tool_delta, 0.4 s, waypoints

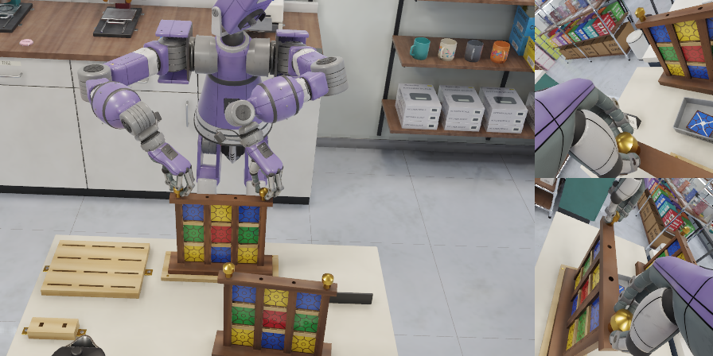R -193 1075 1444, -1 100 1, 90 1 -43, 21, tips 14 30 124, 24 66 125, 6 66 124, -10 40 63. L 39 1074 1443, 0 100 0, -78 0 63, 22, tips 16 -29 124, 23 -65 125, 6 -66 124, -10 -40 64. Base. Camera 1367, 3 58 81, 100 -5 0

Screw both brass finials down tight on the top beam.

R501502499499500585484t503520494i498488497m499488496r500501496 L498498499500500586483t500479493i499511497m500509497r500500496 B500500500
